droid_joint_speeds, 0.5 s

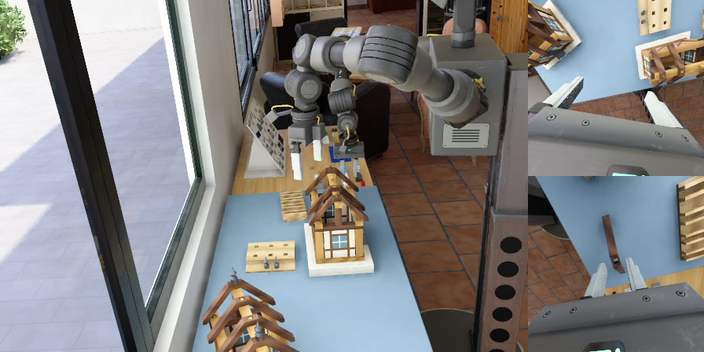R joints 93 21 -126 119 -58 -14 -94, 403 -179 136, 0 0 -100, 99 13 0, 34. L joints 143 51 -133 116 -78 28 131, 442 399 435, 0 0 -100, -26 -97 0, 110. Torso joints 823. Base. Camera 210 1583 978, 26 -87 -42, -97 -24 -10

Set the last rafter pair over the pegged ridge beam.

[-0.07, 0.05, 0.02, -0.04, -0.01, -0.03, -0.16, 0.69, 0.00, -0.01, 0.00, -0.01, 0.00, 0.01, 0.00, 0.00, -0.003, 0.000, 0.000, 0.000]
